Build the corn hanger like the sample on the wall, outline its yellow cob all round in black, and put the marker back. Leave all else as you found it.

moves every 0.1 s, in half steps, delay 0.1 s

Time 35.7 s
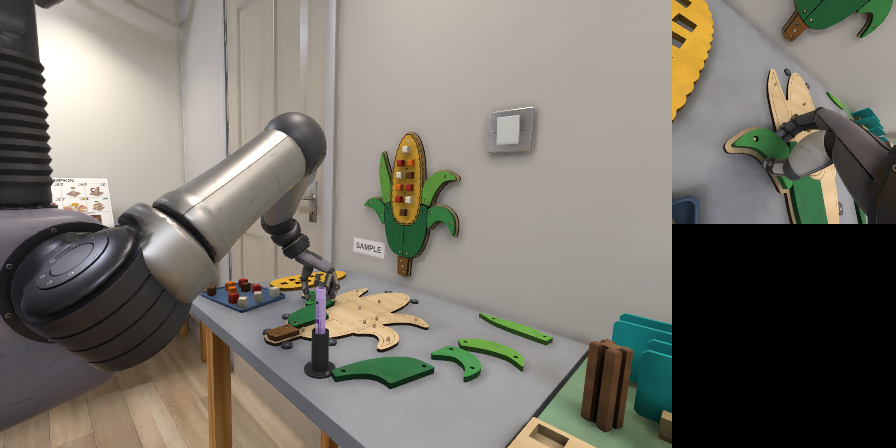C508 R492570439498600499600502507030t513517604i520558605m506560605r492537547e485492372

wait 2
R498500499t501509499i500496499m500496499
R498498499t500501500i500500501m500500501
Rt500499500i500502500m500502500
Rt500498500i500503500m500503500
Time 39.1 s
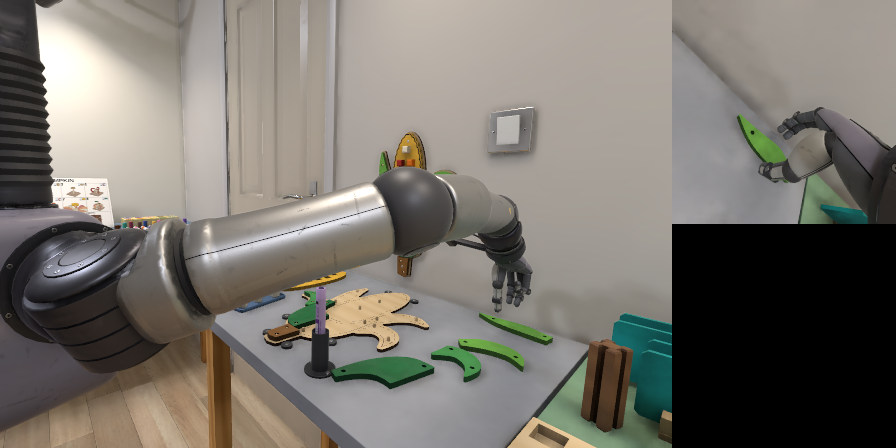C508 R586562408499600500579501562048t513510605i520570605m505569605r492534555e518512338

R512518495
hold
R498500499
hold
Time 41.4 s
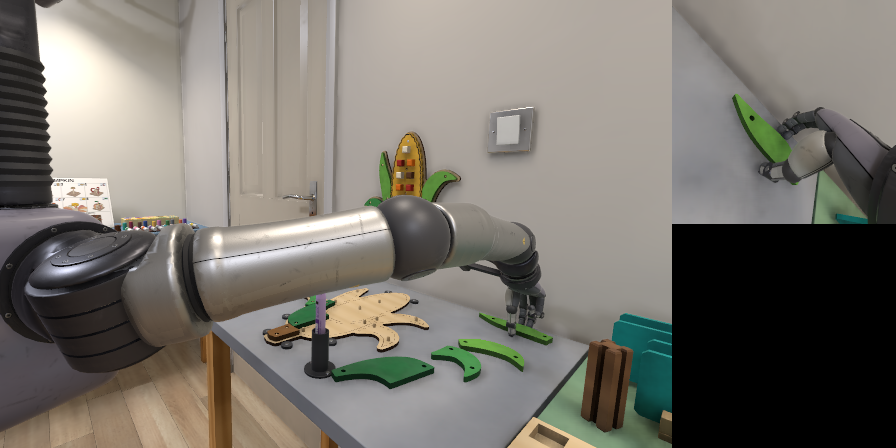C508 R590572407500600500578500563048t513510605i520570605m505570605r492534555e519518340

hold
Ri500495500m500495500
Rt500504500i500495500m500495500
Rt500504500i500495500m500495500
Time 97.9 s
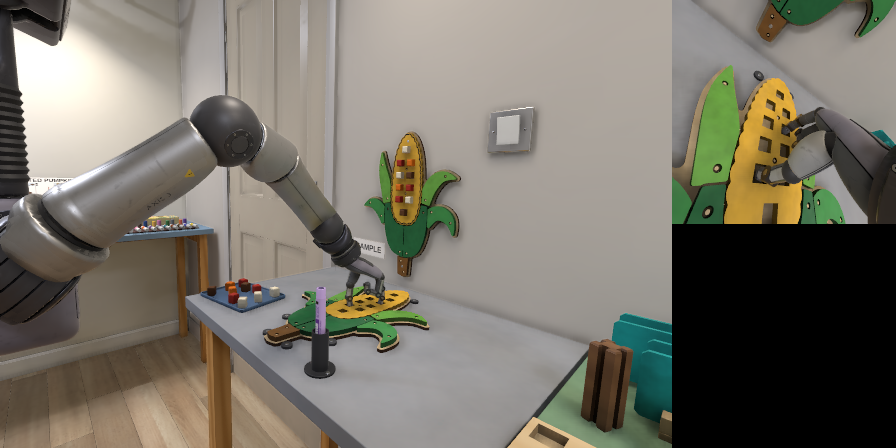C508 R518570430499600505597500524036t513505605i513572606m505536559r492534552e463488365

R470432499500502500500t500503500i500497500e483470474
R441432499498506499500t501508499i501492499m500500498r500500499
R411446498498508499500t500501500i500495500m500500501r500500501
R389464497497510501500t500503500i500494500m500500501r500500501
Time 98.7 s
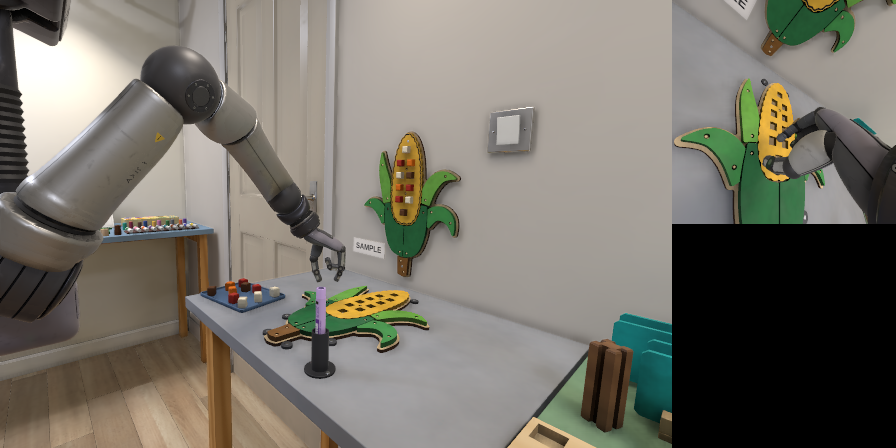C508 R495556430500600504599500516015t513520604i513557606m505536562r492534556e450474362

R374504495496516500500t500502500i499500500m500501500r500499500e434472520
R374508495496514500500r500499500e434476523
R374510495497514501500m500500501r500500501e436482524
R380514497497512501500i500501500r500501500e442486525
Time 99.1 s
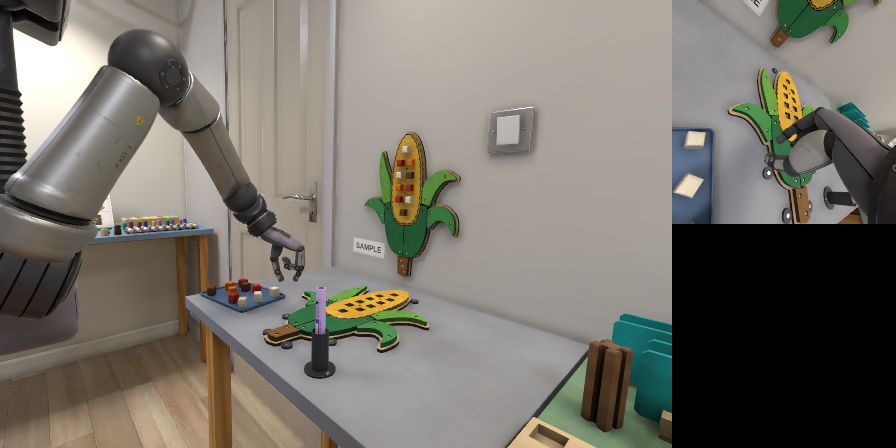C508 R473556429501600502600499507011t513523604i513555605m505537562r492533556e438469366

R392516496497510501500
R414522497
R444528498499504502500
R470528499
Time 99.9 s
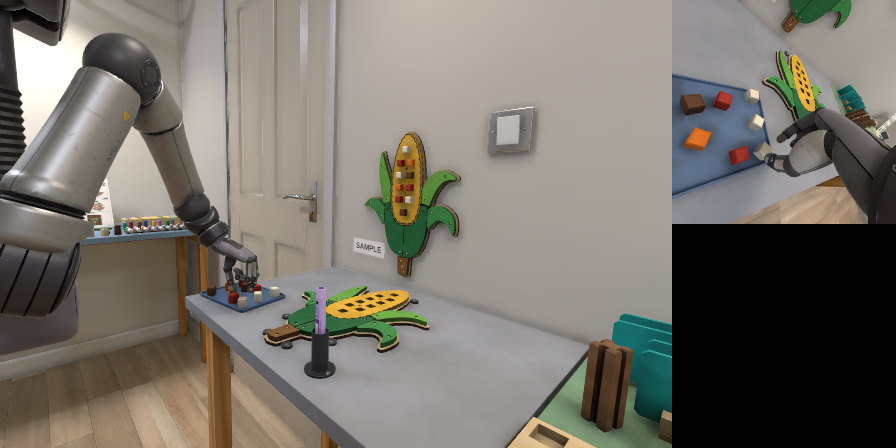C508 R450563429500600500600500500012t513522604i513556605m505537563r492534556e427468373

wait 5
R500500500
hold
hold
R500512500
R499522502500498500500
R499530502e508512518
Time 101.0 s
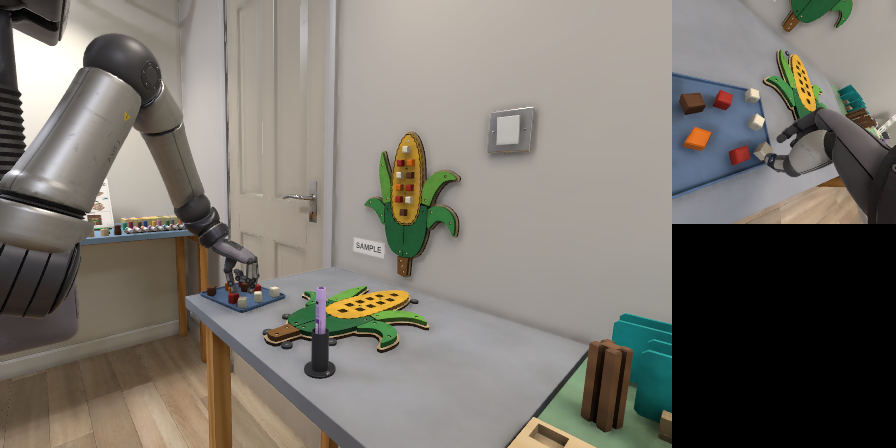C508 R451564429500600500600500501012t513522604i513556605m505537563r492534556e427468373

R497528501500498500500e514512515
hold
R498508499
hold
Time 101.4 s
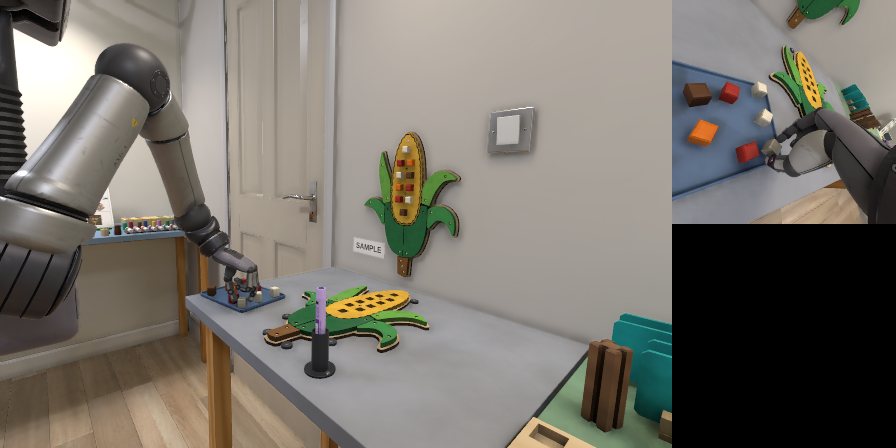C508 R451568429500600500600500502012t513522604i513556605m505537563r492534556e428470376

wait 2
Rt500505500i501495500
hold
Rt499505500i500495500
Rt500501500i500498500
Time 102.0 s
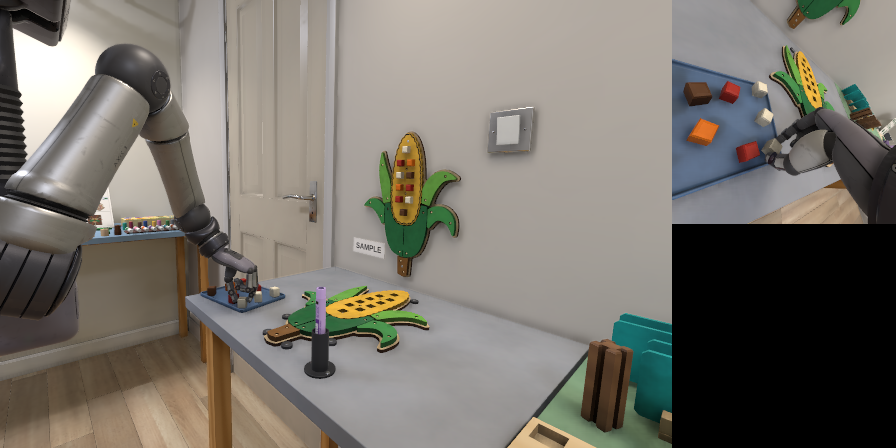C508 R451568429500600500600500502007t513525605i513553606m505537563r492534556e428470376

Rt501506498i501493498m500500499r500500499
Rt502512496i502488496m500500497r500500497
Rt501514495i502486494
Ri502487495m500500497r500500498
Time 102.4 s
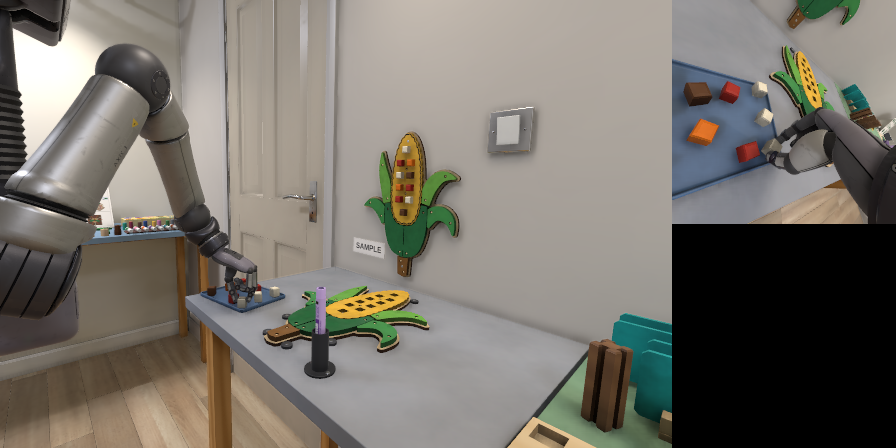C508 R451568429500600500600500502005t513526604i513551606m505537562r492534554e428470376

Rt501514496i502486495m500500497r500500498
Rr500500498
Rm500500497r500500498
hold
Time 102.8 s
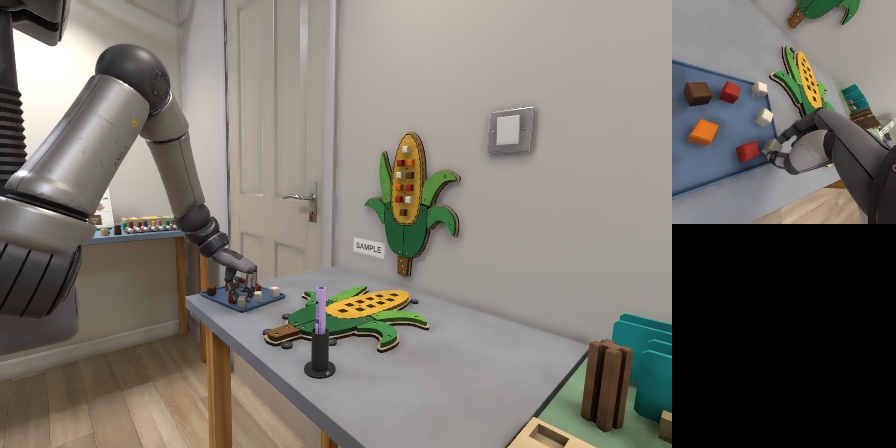C508 R451568429500600500600500502005t513526604i513551605m505537558r492534551e428470376

Rm500500497r500500498
hold
R500496500
R500482500m500501498r500501498
R502464501
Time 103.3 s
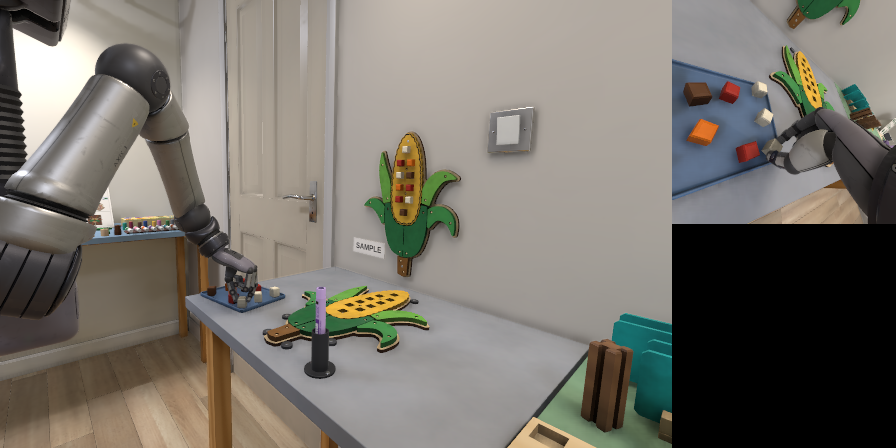C508 R451568429500600500600500502005t513527604i513551605m506537554r492534549e428470376

R516444504500496500500
R536434509500492500500
R569442516500486500500e545496457
R597456520500480500500e561508465
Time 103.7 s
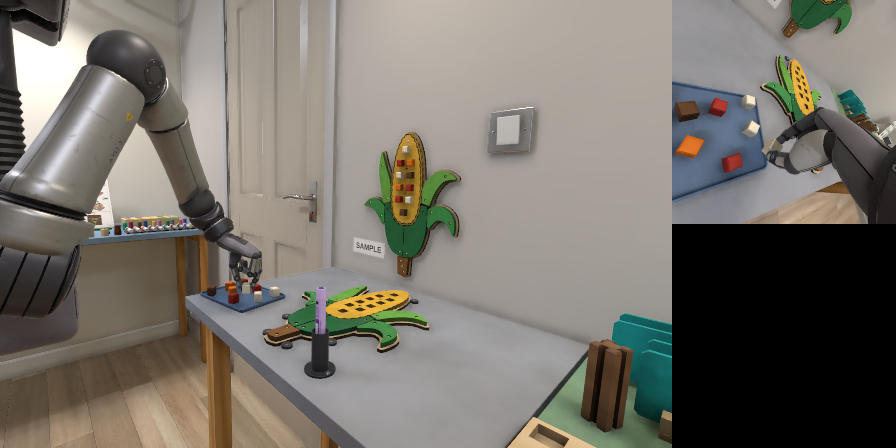C508 R454559430500600500600500504005t513527604i513551605m506538553r492535547e430468370

R615474524498476499500e569518475
R623486526498472499500e571526480
R623490526500470500500e572532483
R623492526501468498500e572538483
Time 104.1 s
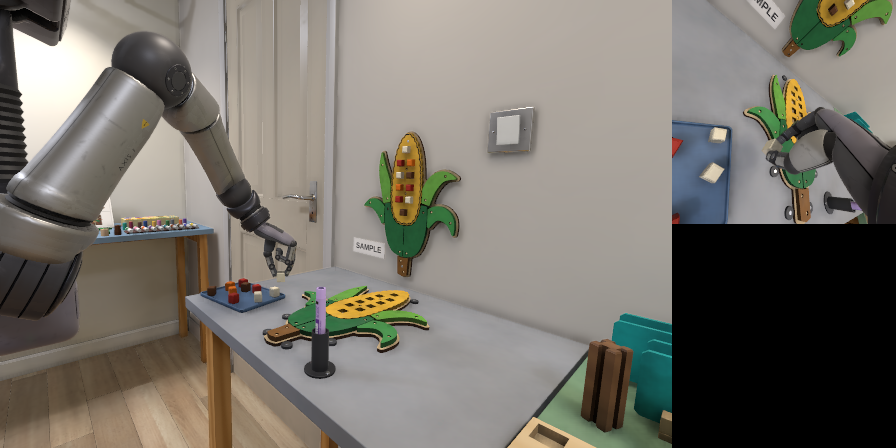C508 R474554434499600499598501519005t513527604i513551605m506538553r492535547e441470365

R623494526501468498500e573544484
R625498527501466498500
R625502527501466498500
R625506527501466498500
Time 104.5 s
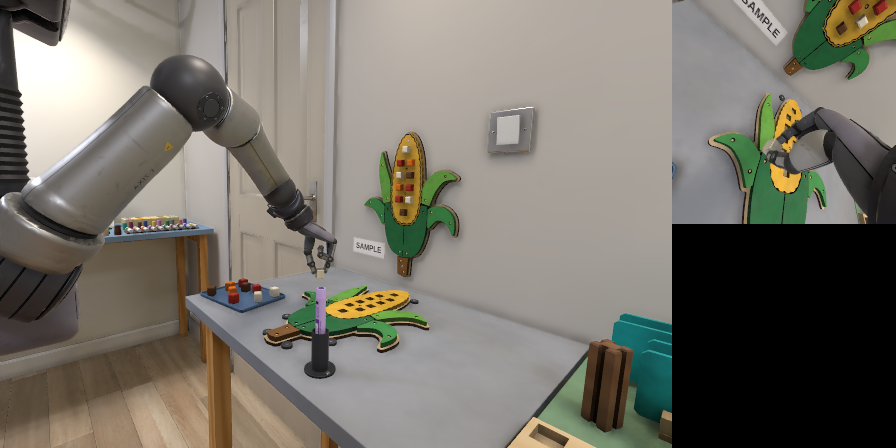C508 R495554438499600500593501537005t513527604i513551605m506538553r492535547e453477363

R623508526501468498500
R623510526501470498500
R623510526501472498500
R619514526501474498500
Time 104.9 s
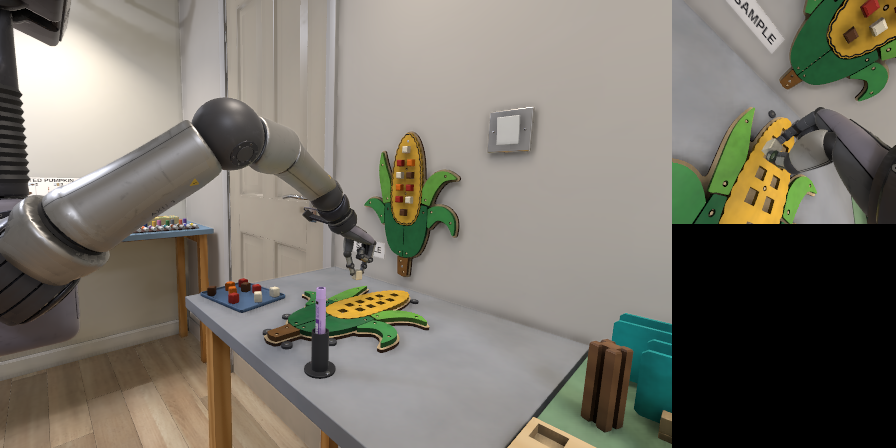C508 R517555443499600500584501554005t513527604i513551605m506538553r492535547e465490363

R605524522501478498500
R586534519501482498500
R556540511
R528540504501494498500
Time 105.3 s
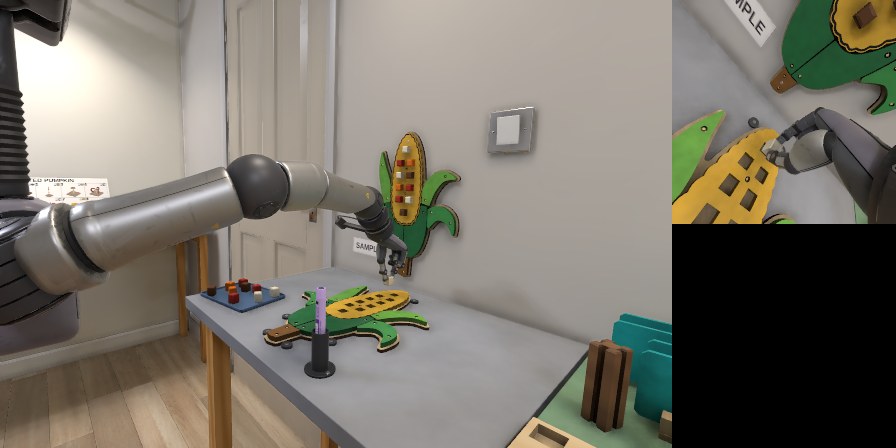C508 R534560446499600500577501564005t513527604i513551605m506538553r492535547e472506370

R508526502
R499512502
hold
hold
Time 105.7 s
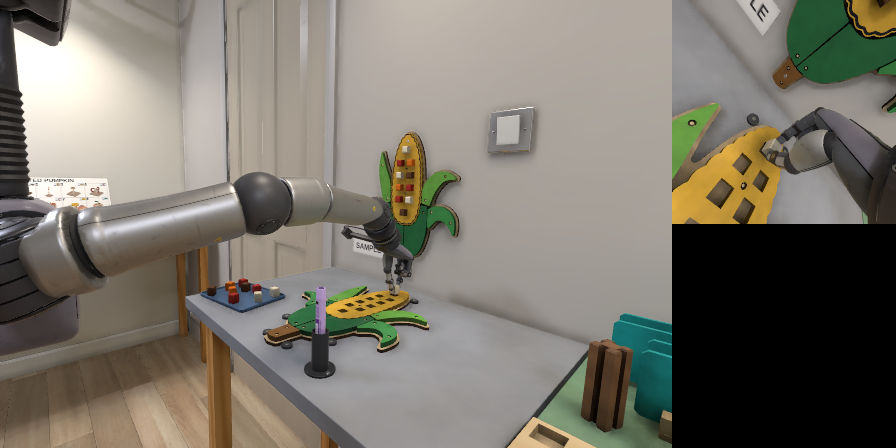C508 R537565446500600500576500565005t513527604i513551605m506538553r492535547e472512373

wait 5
R496496500
R496494500
hold
hold
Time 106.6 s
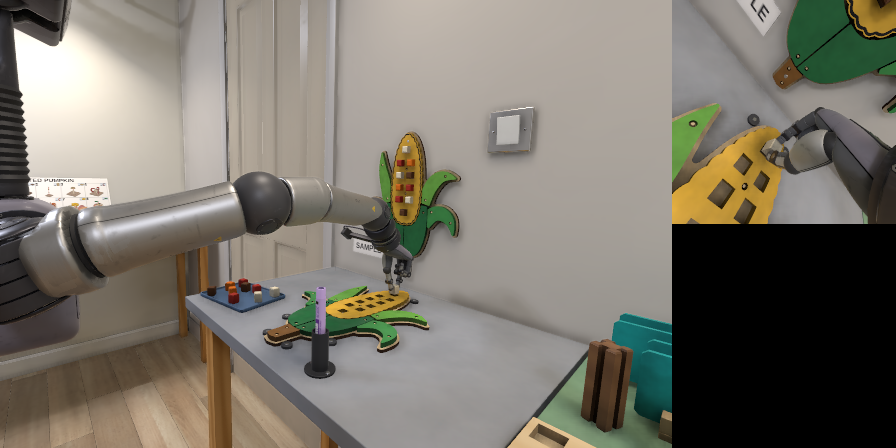C508 R537565446500600500576500565005t513527604i513551605m506538553r492535547e472512373

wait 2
R498500499498502499500
R498502499
R500506500498504499500
R500508500498502499500
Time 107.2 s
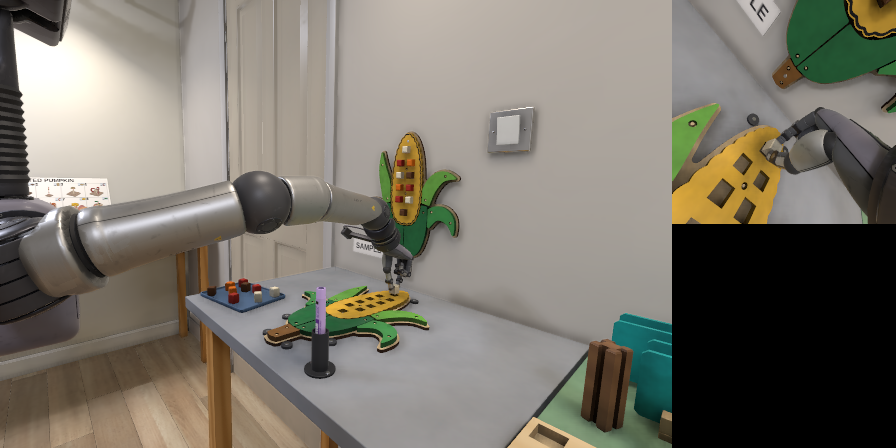C508 R537565446500600500576500565005t513527604i513551605m506538553r492535547e472512373

R500512500
R497512501
R496508500
hold
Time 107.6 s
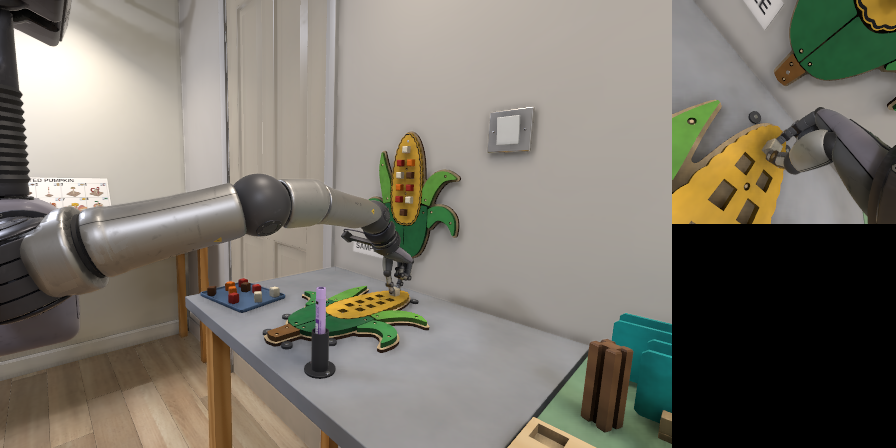C508 R537567446500600499577500564005t513527604i513551605m506538553r492535547e472513374

hold
hold
Rt501509497i502491497r500501500
Rt500502499i500498499r500501500
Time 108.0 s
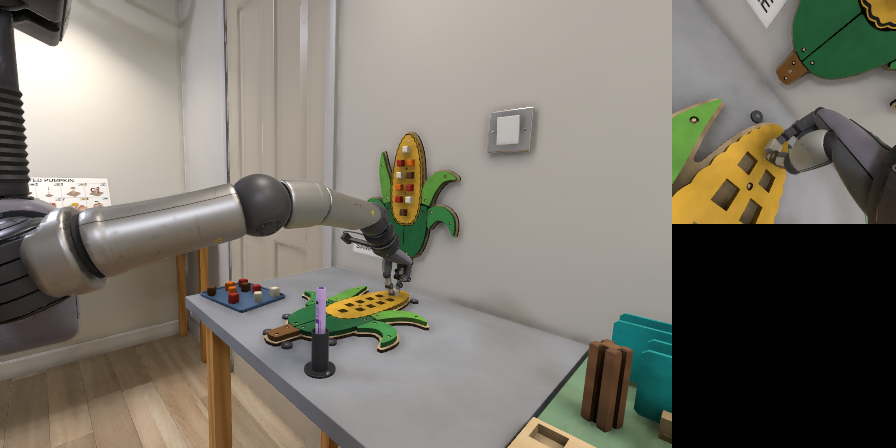C508 R537568446500600499577500564005t513527604i513551605m506538553r492535547e472513374

Rt500499500i500501500r500499500
Rt500498500i499502500r500499500
Rt500497500i500503500
Rt500497500
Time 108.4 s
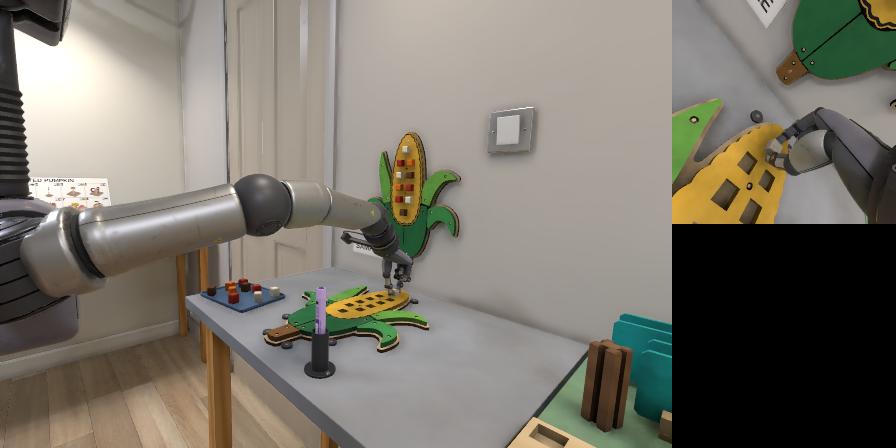C508 R537568446500600499577500564009t513524604i513553605m506538553r492535547e472513374

Rt500498500i500502500m500500501r500500501
Rm500499504r500499504
Ri500501500m500498506r500499505
Rm500499506r500499505
Rr500500504
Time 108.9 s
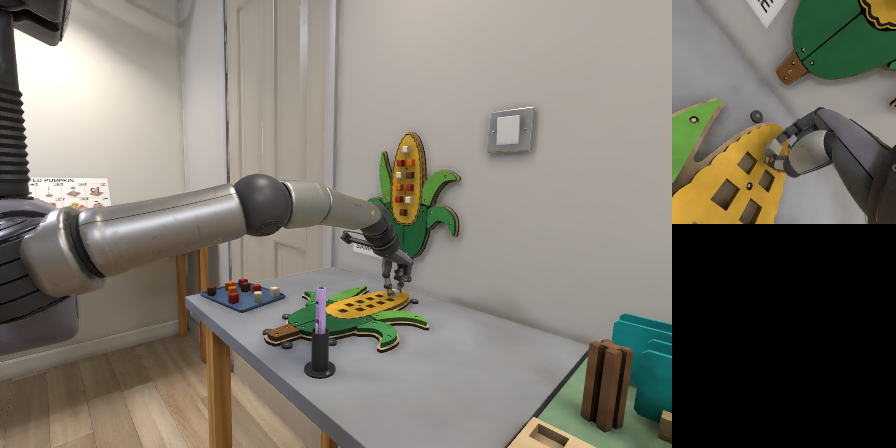C508 R537567446500600499577500564012t512522604i513556605m506537557r492534551e472513374

Rm500501503r500500503
Rm500500502
hold
Rm500500501
R497484501
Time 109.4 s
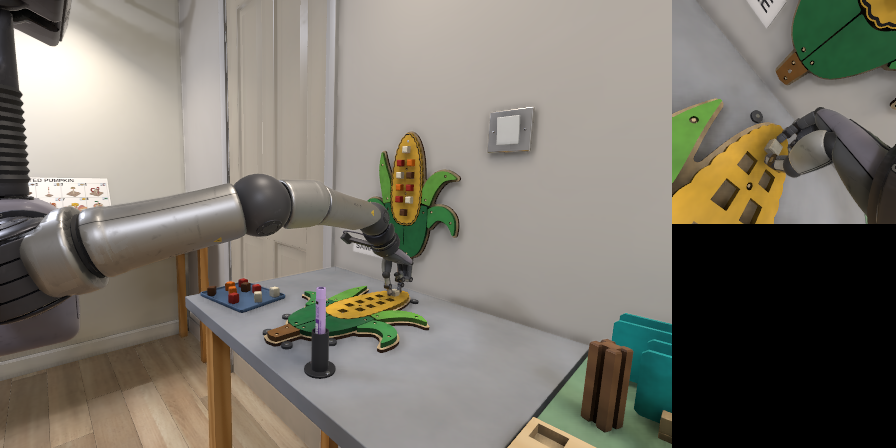C508 R537568446500600499577500564012t512522604i513556605m506536562r492534555e472513374

R496466500
R478446499500498500500e499470481
R452438496500496500500
R421446490500494500500
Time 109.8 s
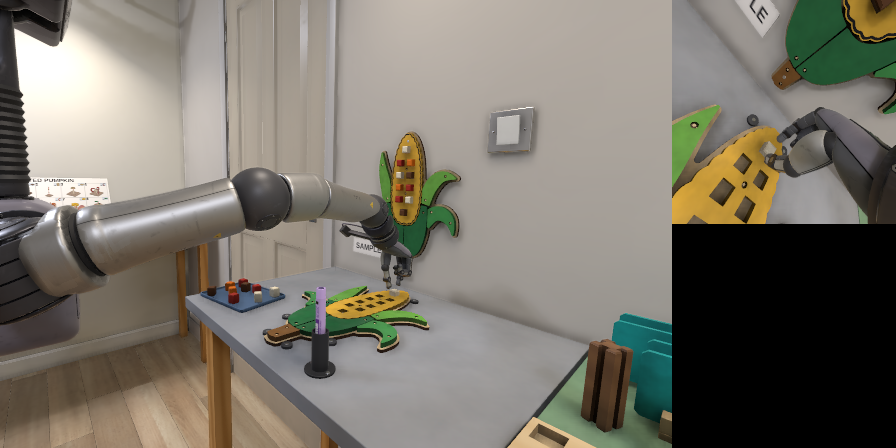C508 R535562446500600499576501565012t512522604i513556605m506536562r492534555e472511373

R395462487500492500500
R376478483500490500500
R370486482499488502500
R368490481499486502500e473436450
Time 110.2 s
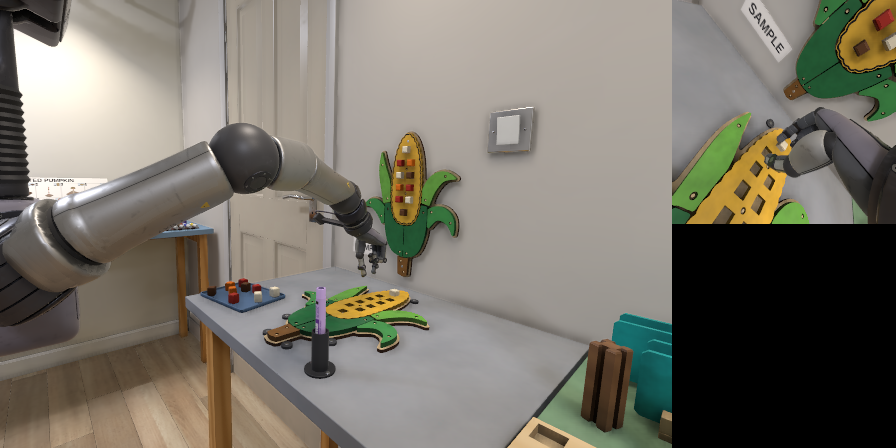C508 R518556444501600499573500568012t512522604i513556605m506536562r492534555e470497363

R370492482499484502500e472444456
R369494484499484502500e471450463
R369498484499484502500e466452471
R368502485499484502500e464454478
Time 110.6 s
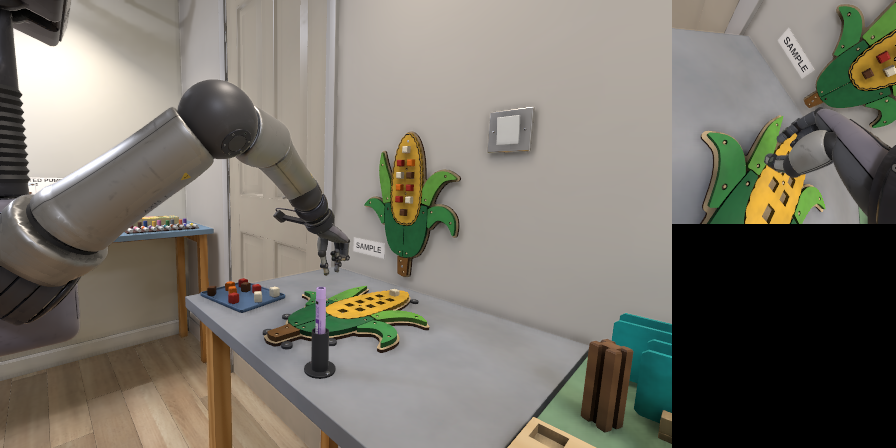C508 R496554441500600499567500574012t512522604i513556605m506536562r492534555e464486356

R369506484500484500500e462458486
R369508484500484500500
R372510483502486501500
R372510483501486503500
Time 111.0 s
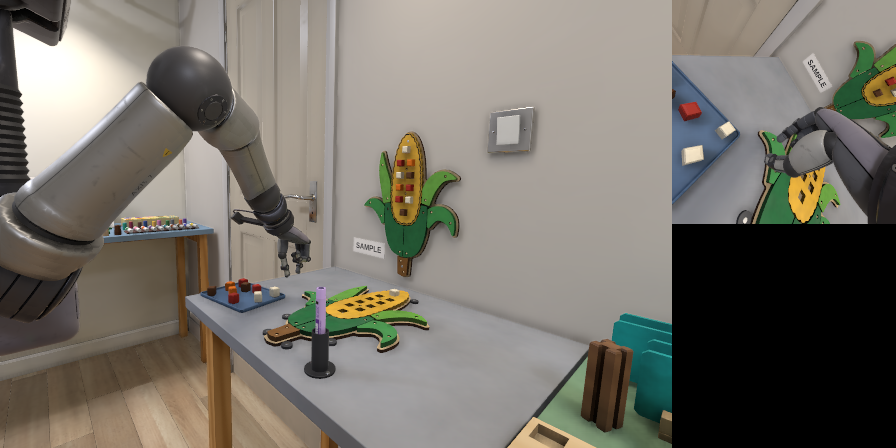C508 R474555439501600500560500580012t512522604i513556605m506536562r492534555e458479353

R372512483499488502500e457468508
R380514485499490502500
R392518487499492502500
R418524490500494500500
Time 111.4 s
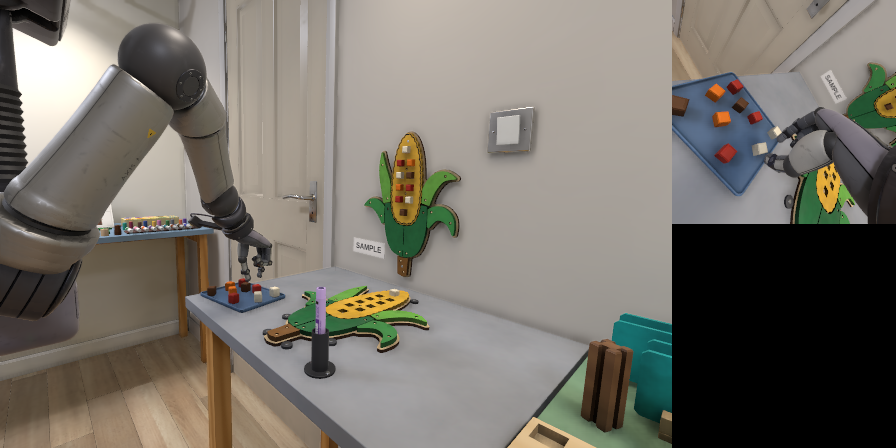C508 R453558436500600500554500584012t512522604i513556605m506536562r492534555e450472354

R447530493
R472526496500498500500
hold
hold
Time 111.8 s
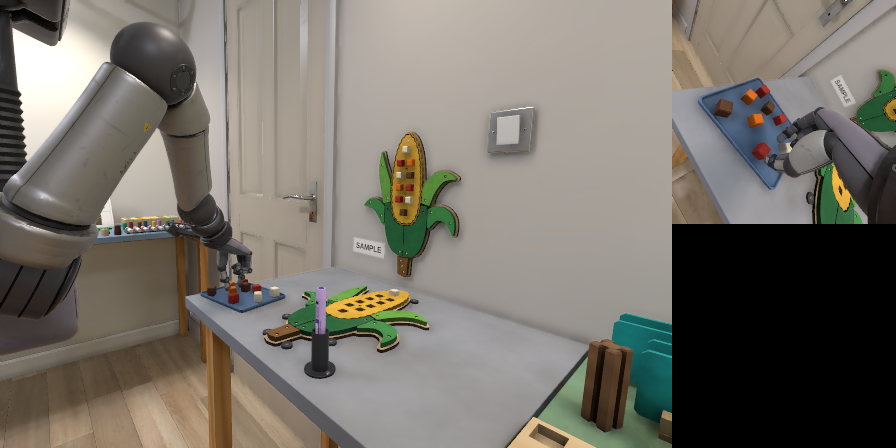C508 R444562435500600500552500585012t512522604i513556605m506536562r492534555e445470358

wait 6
R499500502
R502502501
hold
hold
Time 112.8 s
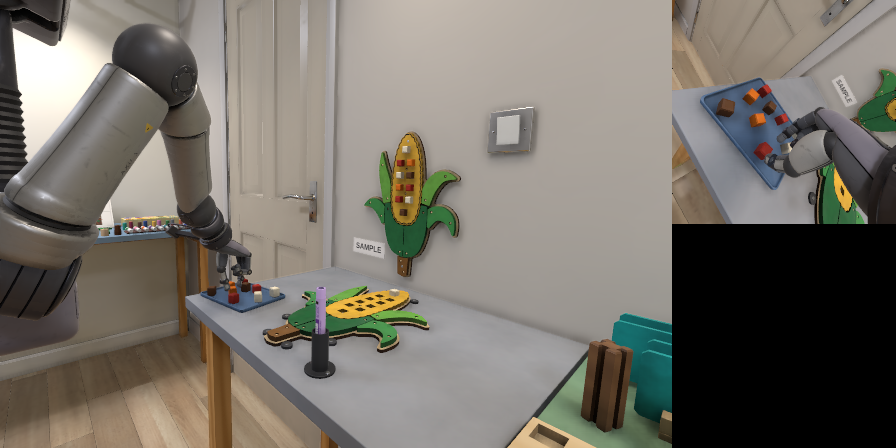C508 R444563435500600500552500585012t512522604i513556605m506536562r492534555e445471359

hold
R497510501
R497522501
R497528501
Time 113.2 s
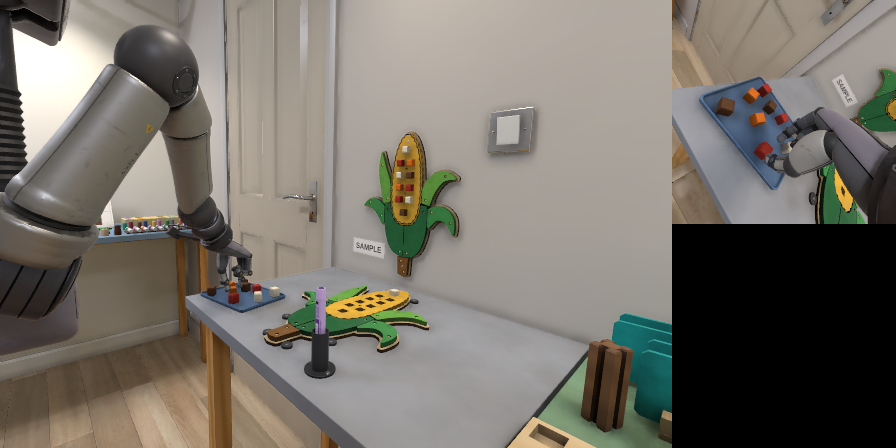C508 R444564435500600500552500585012t512522604i513556605m506536562r492534555e446471359

R499528502
hold
hold
R498502499
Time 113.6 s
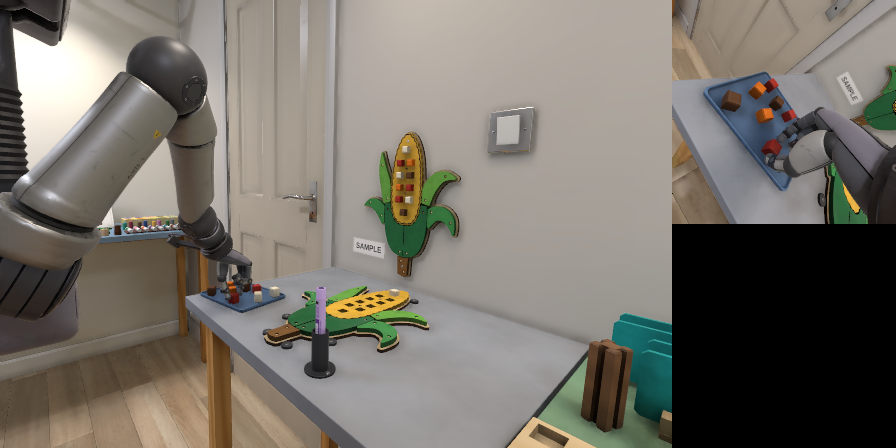C508 R444568435500600500552500585012t512522604i513556605m506536562r492534555e447472362

R498500499
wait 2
Rt500505500i500495500
hold
Ri500495500
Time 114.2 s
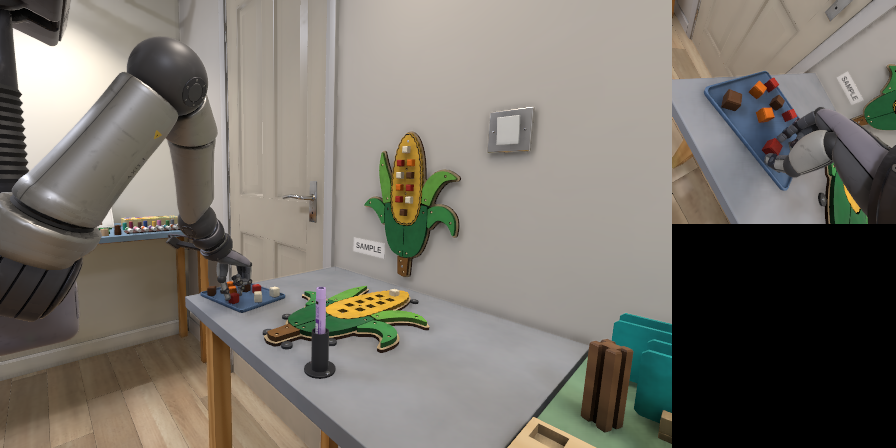C508 R444568435500600500552500585010t513523604i513555605m506536562r492534555e447473362

Rt500501500
Rt501505498i501494498
Rt501511497i502489496m500500498r500500498
Rt501514495i502487495m500500497
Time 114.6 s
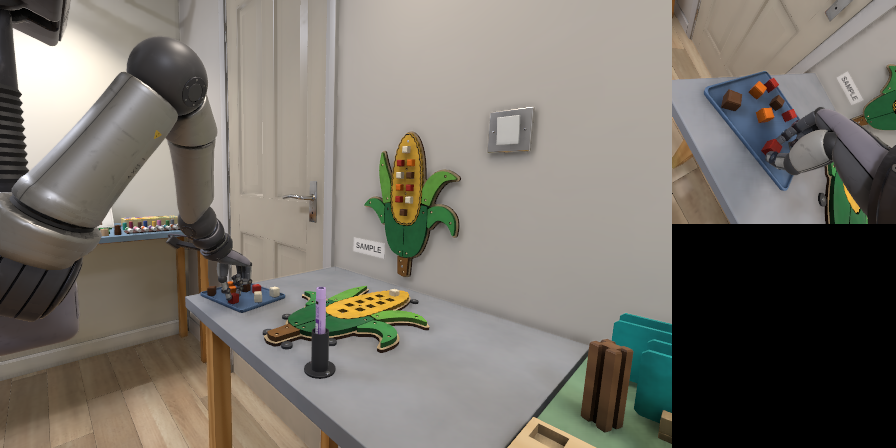C508 R444568435500600500552500585006t513526604i513551605m506537562r492534555e447473362

Rr500500497
Rt501514496m500500497
Ri502487496r500500498
Rm500500497r500500498
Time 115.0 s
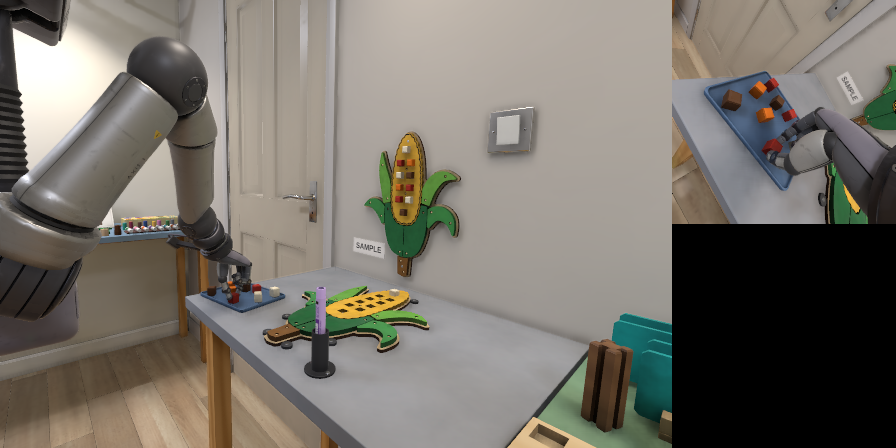C508 R444568435500600500552500585005t512527604i513551605m506537558r492534552e447473362

hold
Rm500500497r500500498
hold
R499496502m500500498r500501498
R499482502
